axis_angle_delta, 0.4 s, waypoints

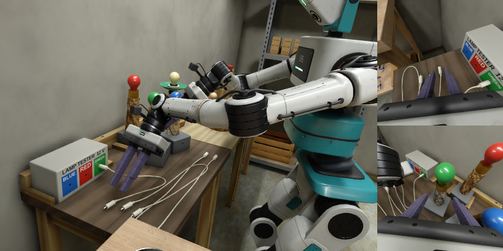R 569 55 923, 67 24 -71, 34 -94 0, 82. L 619 332 815, 28 58 -76, 90 -44 0, 32. Base. Camera 368 910 1239, 12 -93 -35, -98 -17 10

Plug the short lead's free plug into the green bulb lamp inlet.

right position: 4.7 1.7 -4.9; rotation: 0.30 -0.92 0.26 0.1
left position: 1.0 2.6 -3.6; rotation: -0.16 0.23 0.96 2.0
